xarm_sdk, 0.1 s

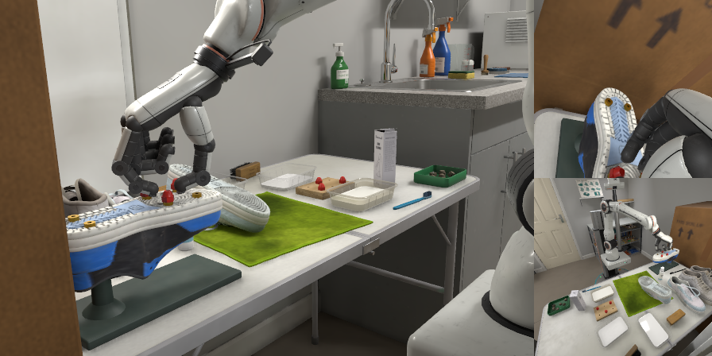R 501 324 864, 2 2 -100, 48 88 3, 8, tips 24 45 155, 25 89 157, 9 62 105, -14 57 94, -30 56 85. Base. Camera -112 767 1072, 66 -71 -24, -74 -67 -3
arm.set_servo_cartesian([501.1, 324.4, 863.8, 178.5, 0.5, 151.2])
arm.set_gripper_position(53)
arm.move_thumb(24.4, 45.3, 154.7)
arm.move_index(24.8, 88.6, 156.9)
arm.move_middle(9.0, 61.6, 105.2)
arm.move_ring(-14.0, 56.8, 94.0)
arm.move_little(-29.9, 55.8, 84.7)
base.move(0.0, 0.0, 0.0)

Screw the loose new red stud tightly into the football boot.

arm.set_servo_cartesian([501.5, 325.8, 863.7, 178.3, -0.1, 166.5])
arm.set_gripper_position(52)
arm.move_thumb(24.3, 45.5, 154.7)
arm.move_index(24.8, 88.2, 156.7)
arm.move_middle(8.8, 61.9, 104.7)
arm.move_ring(-14.1, 57.0, 93.3)
arm.move_little(-29.9, 55.9, 84.4)
base.move(0.1, 0.0, 0.0)
